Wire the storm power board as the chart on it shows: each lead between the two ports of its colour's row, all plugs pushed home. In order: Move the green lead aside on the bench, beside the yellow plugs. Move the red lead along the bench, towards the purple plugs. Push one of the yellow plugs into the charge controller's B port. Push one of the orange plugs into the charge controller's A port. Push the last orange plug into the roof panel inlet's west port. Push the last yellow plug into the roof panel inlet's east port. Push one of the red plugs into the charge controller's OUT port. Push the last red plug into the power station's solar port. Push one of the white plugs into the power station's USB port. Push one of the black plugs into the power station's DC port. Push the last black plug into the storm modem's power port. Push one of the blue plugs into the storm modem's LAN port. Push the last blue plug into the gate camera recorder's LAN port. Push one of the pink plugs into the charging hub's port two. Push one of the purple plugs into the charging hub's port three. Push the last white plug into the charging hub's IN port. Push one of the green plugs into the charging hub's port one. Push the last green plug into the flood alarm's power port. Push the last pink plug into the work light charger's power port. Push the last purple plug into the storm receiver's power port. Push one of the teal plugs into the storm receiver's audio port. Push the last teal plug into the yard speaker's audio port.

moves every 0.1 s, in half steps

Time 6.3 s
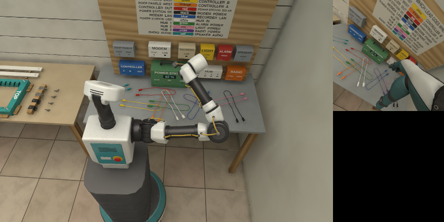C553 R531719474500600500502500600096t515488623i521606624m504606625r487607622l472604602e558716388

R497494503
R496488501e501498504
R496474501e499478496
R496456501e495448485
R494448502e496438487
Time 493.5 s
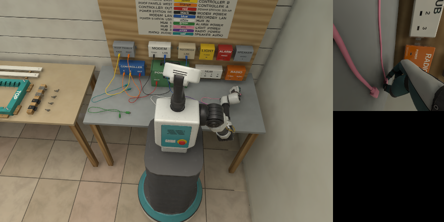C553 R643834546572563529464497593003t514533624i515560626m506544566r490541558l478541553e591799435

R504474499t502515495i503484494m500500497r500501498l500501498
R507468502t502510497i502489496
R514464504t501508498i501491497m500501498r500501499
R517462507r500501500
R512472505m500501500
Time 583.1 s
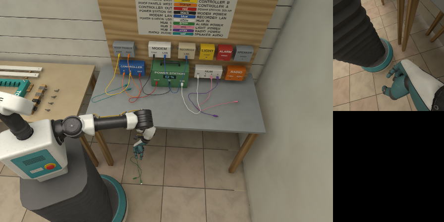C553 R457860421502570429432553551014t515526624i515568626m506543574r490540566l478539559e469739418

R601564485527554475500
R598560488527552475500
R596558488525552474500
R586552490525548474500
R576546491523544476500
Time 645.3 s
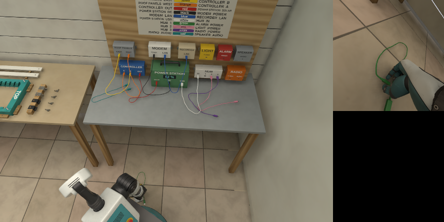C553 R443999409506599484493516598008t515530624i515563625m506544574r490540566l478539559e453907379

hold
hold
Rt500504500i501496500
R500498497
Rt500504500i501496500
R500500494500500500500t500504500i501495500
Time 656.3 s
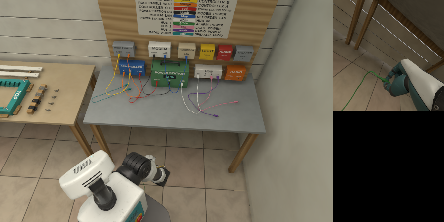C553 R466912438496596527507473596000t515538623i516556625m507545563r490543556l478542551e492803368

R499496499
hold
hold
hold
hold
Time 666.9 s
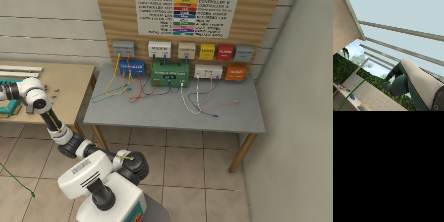C553 R328651365418529451479404479000t516537624i516556625m507545563r490543556l478542551e391735377

R504498493
R505498491
hold
hold
hold
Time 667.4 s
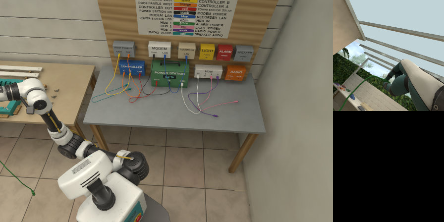C553 R329651364418529451479404479000t516537624i516556625m507545563r490543556l478542551e391735376

hold
hold
hold
hold
Rt501513496
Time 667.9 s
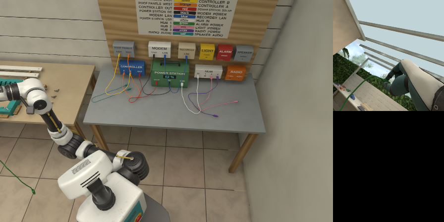C553 R329651365418529451479404479000t516537624i516556625m507545563r490543556l478542551e391735376

hold
hold
B501500497
B506500490
B511501480
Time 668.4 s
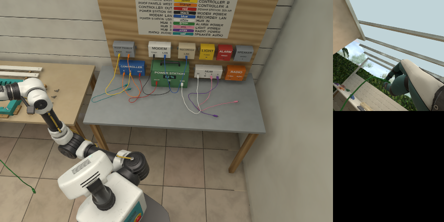C553 R330651366417529452479404479000t515537624i516556625m507545563r490543556l478542551e391735377

B517501470
B523501460
B528501451
B532502443
B536501436
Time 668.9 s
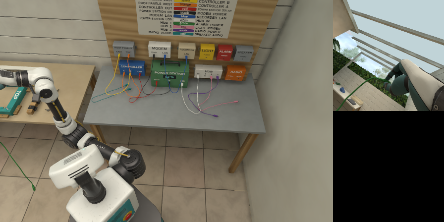C553 R329651389411529464476404483000t515537624i516556625m507545563r490543556l478542551e392735391

B540501429
B543501423
B545501420
Rt504513496i502487496 B548500415
B549500414
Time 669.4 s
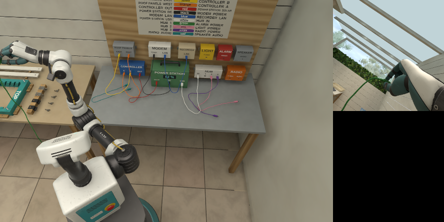C553 R337651431405529490472404490000t515538624i516556625m507545563r490543556l478542551e399735416

B549501413
B548501414
B547500415
B546500419
B544501422
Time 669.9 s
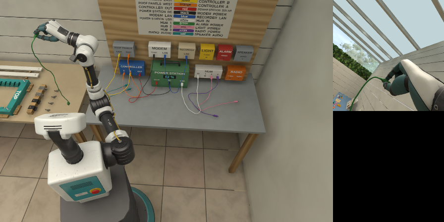C553 R359651473406529519471404499000t516538624i516557626m507545563r490543556l478542551e414735440

B541501427
B538501433
B534501441
B529501449
B524501456
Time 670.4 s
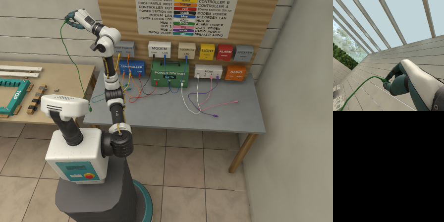C553 R384651499413529539471404506000t516538624i516557626m507545563r490543556l478542551e429735455

B519501465
B513501476
B508501486
Rt502512495
hold
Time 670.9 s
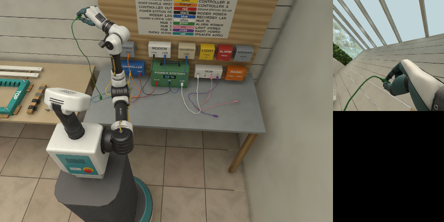C553 R394651507416529546472404508000t516538624i516557626m507545563r490543556l478542551e435735459

hold
hold
hold
hold
hold
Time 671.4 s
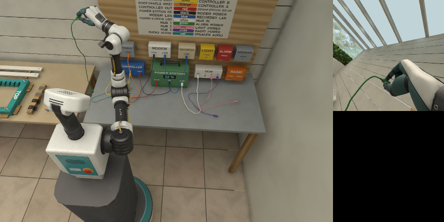C553 R394651507416529546472404508000t516538623i516557626m507545563r490543556l478542551e435735459

hold
hold
hold
hold
hold
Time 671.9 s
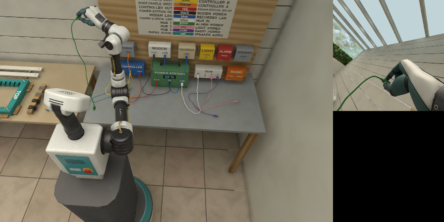C553 R394651506416529546472404508000t516538623i516557626m507545563r490543556l478542551e435735459

hold
R499504504500502500500
R504512511498504499500t501512496i502486494
R506522521496506499500
R510526524496506499500
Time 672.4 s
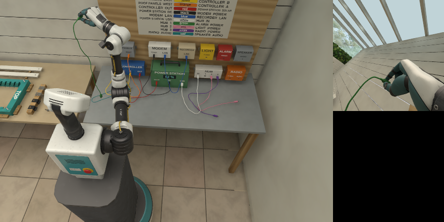C553 R395653509417530548471405510000t515538623i516556625m507545563r490543556l478542551e436737459

R510530524494506500500
R509534522494506500500
R508534519496506499500
R510536518496506499500
R512536517494506500500
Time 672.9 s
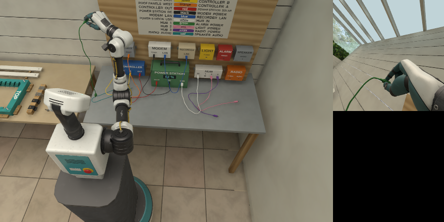C553 R398662515420532550472405515000t515538623i516556625m507545563r490543556l478542551e437743458

R513540521493508498500
R511538524493508498500
R509536522495506497500
R510536520496506499500
R509536516496506499500
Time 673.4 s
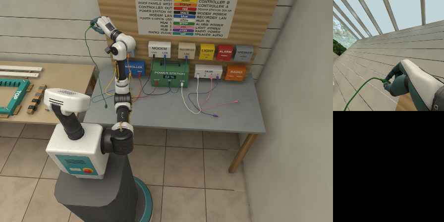C553 R402673521423535553472407522000t515537623i516556625m507545563r490543556l478542551e438749456

R508534512496506499500
R506530506496504499500
R505522503496504499500
R502516501
hold
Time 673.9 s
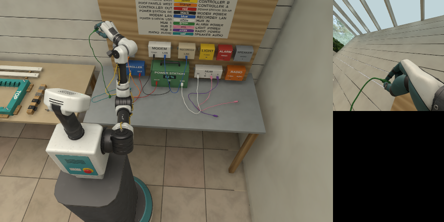C553 R405680524425538555473407526000t515537623i516556625m507545563r490543556l478542551e438754455

Rt503512496i502487495
hold
hold
hold
hold
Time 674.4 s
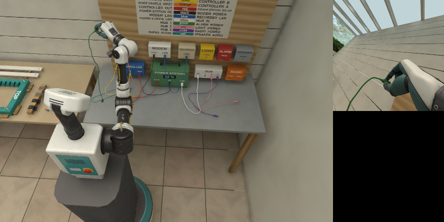C553 R405681524425538555473408527000t515537623i516556625m507545563r490543556l478542551e438754455

hold
hold
hold
hold
hold
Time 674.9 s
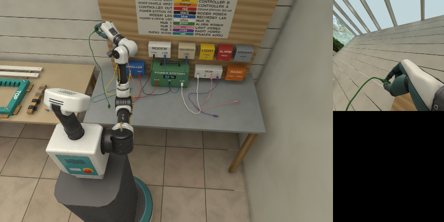C553 R405681524425538555473408527000t515537624i516556625m507545563r490543556l478542551e438754455

hold
hold
hold
hold
hold
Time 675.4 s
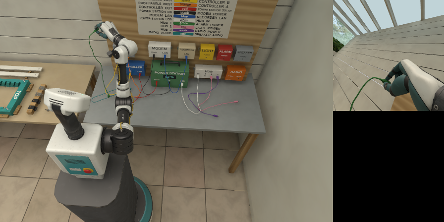C553 R405681524425538555473408527000t515537624i516556625m507545563r490543556l478542551e438754455

hold
hold
hold
hold
hold
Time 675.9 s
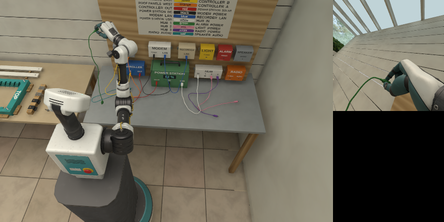C553 R405681524425538555473408527000t515537624i516556625m507545563r490543556l478542551e438754455

Rt504513496
hold
hold
hold
hold
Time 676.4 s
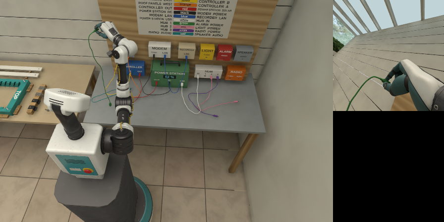C553 R405681524425538555473408527000t516537624i516556625m507545563r490543556l478542551e438754455

hold
hold
hold
hold
hold
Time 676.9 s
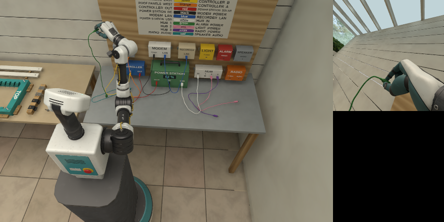C553 R405681524425538555473408527000t516537624i516556625m507545563r490543556l478542551e438754455

hold
hold
hold
hold
hold
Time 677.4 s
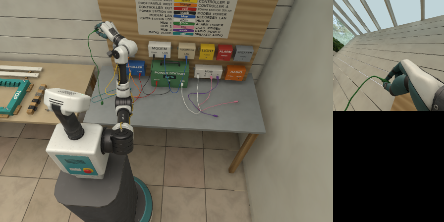C553 R405681524425538555473408527000t516537624i516556625m507545563r490543556l478542551e438754455

Rt501513495
hold
hold
hold
hold
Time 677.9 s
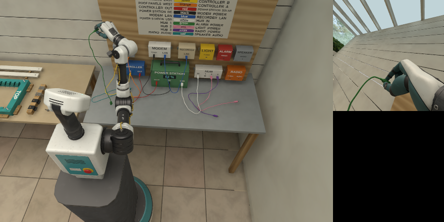C553 R405681524425538555473408527000t515537624i516556625m507545563r490543556l478542551e438754455

hold
hold
hold
hold
hold
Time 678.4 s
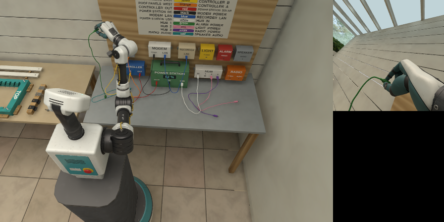C553 R405681524425538555473408527000t515537624i516556625m507545563r490543556l478542551e438754455

hold
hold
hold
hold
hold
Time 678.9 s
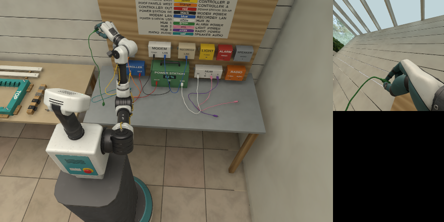C553 R405681524425538555473408527000t515537624i516556625m507545563r490543556l478542551e438754455

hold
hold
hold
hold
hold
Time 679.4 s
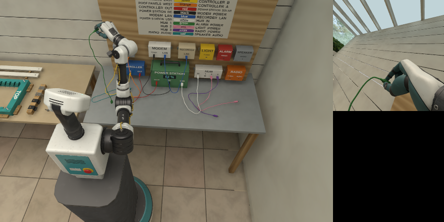C553 R405681524425538555473408527000t515537624i516556625m507545563r490543556l478542551e438754455

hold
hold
R504512499498502499500
R508528500
R512538498495504497500
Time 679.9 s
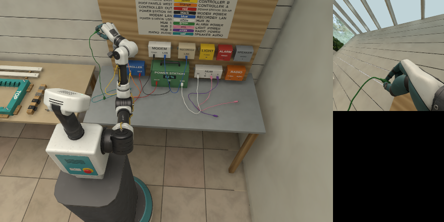C553 R405682524426539555473408528000t515537624i516556625m507545563r490543556l478542551e439756454

R514538498495504497500
R516536497495504497500
R515536495496504499500
R515536495496504499500
R515536495495506497500
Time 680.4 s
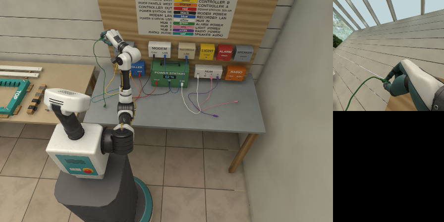C553 R410694524428542556473410533000t515537623i516556625m507545563r490543556l478542551e441764451

R517536493497506497500
R520538492495506497500
R528548489493506498500
R536560489493510496500
R546574486490512495500
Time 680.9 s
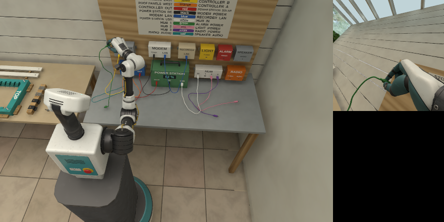C553 R417706523433546558473412539000t515537623i516556625m507545563r490543556l478542551e445773446

R553580482490514495500
R557584480488514493500
R557586480488516493500
R555582481488516493500
R557584480487516491500
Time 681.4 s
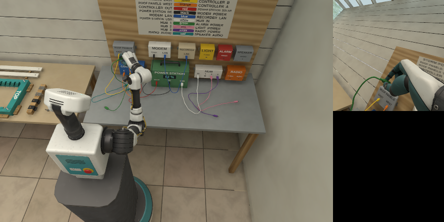C553 R431726519442554561474417550000t515537623i516556625m507545563r490543556l478542551e457787433

R556582479487516491500
R559582480487518491500
R559582480487518491500
R561582479486518490500
R561582479484516490500
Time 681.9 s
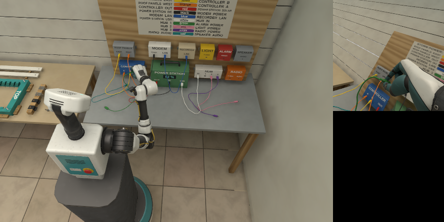C553 R448750514457566562478426564000t515537623i516556625m507545563r490543556l478542551e470796417

R559580480484516490500
R559580480486516490500
R559582480486516490500
R559580480487516491500
R560580477485516492500
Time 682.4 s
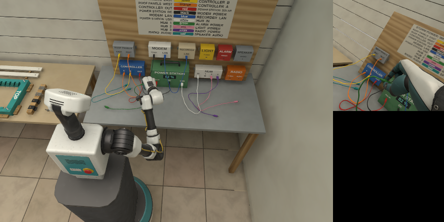C553 R465771509471576558482436575000t515537623i516556625m507545563r490543556l478542551e484798400

R561580475484516490500
R561578475486516490500
R561580475486516490500
R563578474486514490500
R563576474486514490500
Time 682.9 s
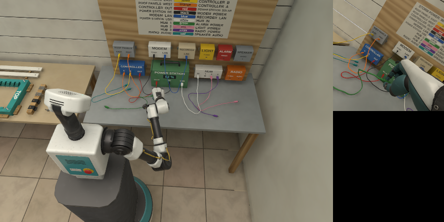C553 R481792502485585551488448584000t515537623i516556625m507545563r490543556l478542551e494795384

R565576474487514491500
R568576475487516491500
R570572476487516491500
R572570476489516491500
R575568477489514493500
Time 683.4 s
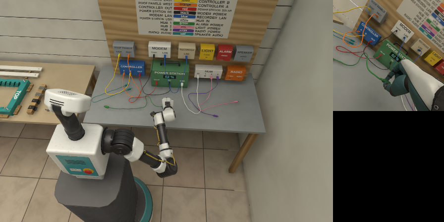C553 R500812496497591542496458591000t515537624i516556625m507545563r490543556l478542551e501791375

R576566481491512492500
R577562485492510494500
R567554488494508495500
R555542494
R539530496
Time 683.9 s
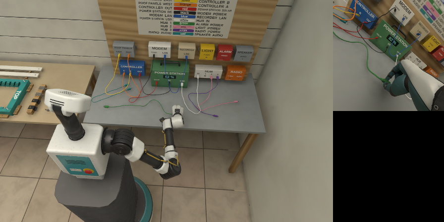C553 R516826492503593537501463593000t515537624i516556625m507545563r490543556l478542551e505788373

R531522499
R527518498
R523514499
R513506500
R504500499
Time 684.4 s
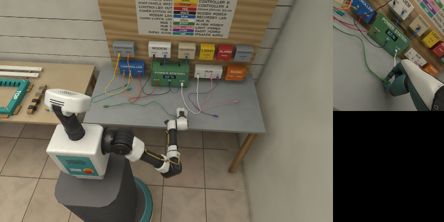C553 R524832492504593537501463593000t515537624i516556625m507545563r490543556l478542551e506787374

R498498499502502499500
hold
hold
R498496501
hold
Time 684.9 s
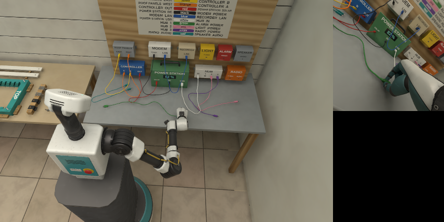C553 R524832492504593538502462593000t515537624i516556625m507545563r490543556l478542551e505787374

Rt503510497i502490497
R496498501t501504499i501496499
R496498501498498501500t500499500i500501500
R496498501t499497500i499503500
R498496501t499495500i499504499
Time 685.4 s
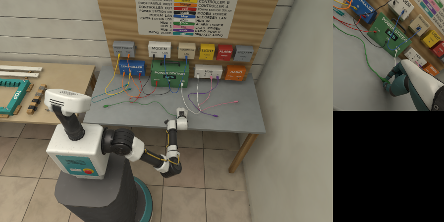C553 R524832492503593537501463593001t516536624i516559626m507545563r490543556l478542551e505787374

R498484501t499488500i499511499m500501503r500499502l500499501
R498466501t499486501m500499507r500498506l501498505
R496454499t500491500i500506500m500499504r500498504l500499504
R496452499t500498500m500498506r500499507l500499503
R498454499t500501500m500500504r500499505l501498503
